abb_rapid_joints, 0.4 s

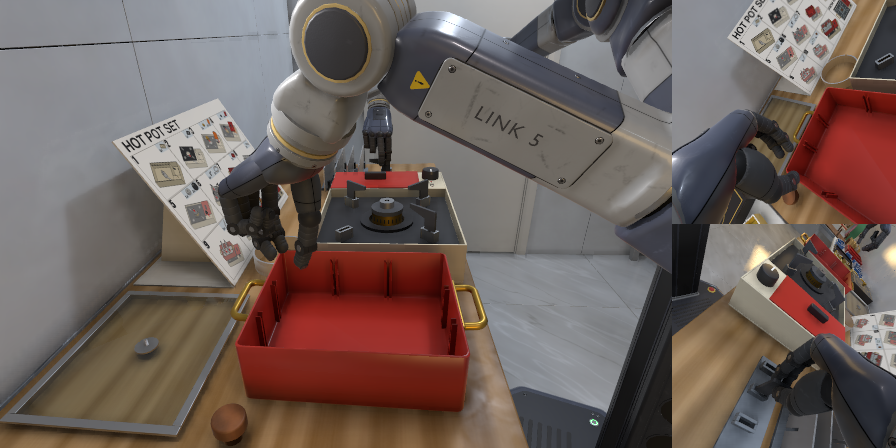R joints 39 68 -76 43 100 -94 -108, 532 -260 77, 0 0 -100, -34 94 0, 0, tips 15 40 124, 24 54 126, 7 55 125, -10 41 59, -21 39 54. L joints 102 58 -69 106 76 -81 -22, 383 431 192, 0 0 -100, -97 26 0, 24, tips 15 -27 124, 24 -66 125, 7 -66 125, -10 -40 66, -21 -39 60. Torso joints 608. Base. Camera 161 735 399, 42 -80 -43, -89 -45 -5
T_ROB_R: MoveAbsJ [38.6,68.1,-75.9,43.1,100.5,-94.3,-107.7], vmax, fine, tool0;
T_ROB_R: g_MoveTo 0.0;
T_ROB_R: Set_thumb [15.1,39.5,124.2];
T_ROB_R: Set_index [24.0,54.0,125.7];
T_ROB_R: Set_middle [7.0,54.8,125.1];
T_ROB_R: Set_ring [-9.8,41.2,58.6];
T_ROB_R: Set_little [-21.1,38.8,53.5];
T_ROB_L: MoveAbsJ [102.2,57.5,-69.3,106.0,75.6,-81.4,-21.8], vmax, fine, tool0;
T_ROB_L: g_MoveTo 23.9;
T_ROB_L: Set_thumb [15.3,-27.3,124.0];
T_ROB_L: Set_index [23.8,-66.4,125.1];
T_ROB_L: Set_middle [6.6,-66.1,125.1];
T_ROB_L: Set_ring [-9.8,-40.4,65.8];
T_ROB_L: Set_little [-20.9,-39.2,59.6];
Set_torso [607.8];
Set_base [0.0,0.0,0.0];

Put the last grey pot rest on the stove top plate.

T_ROB_R: MoveAbsJ [42.1,74.7,-73.1,54.0,104.5,-97.7,-93.4], vmax, fine, tool0;
T_ROB_R: Set_thumb [17.0,56.7,117.0];
T_ROB_R: Set_index [21.5,44.0,121.8];
T_ROB_R: Set_middle [6.1,46.3,121.2];
T_ROB_R: Set_ring [-10.8,42.8,55.5];
T_ROB_R: Set_little [-21.0,39.8,51.8];
T_ROB_L: g_MoveTo 24.3;
T_ROB_L: Set_thumb [15.2,-27.4,124.0];
T_ROB_L: Set_index [23.7,-65.7,125.1];
T_ROB_L: Set_ring [-9.9,-40.3,65.7];
T_ROB_L: Set_little [-20.7,-39.2,59.7];
Set_base [-0.1,-0.1,0.0];
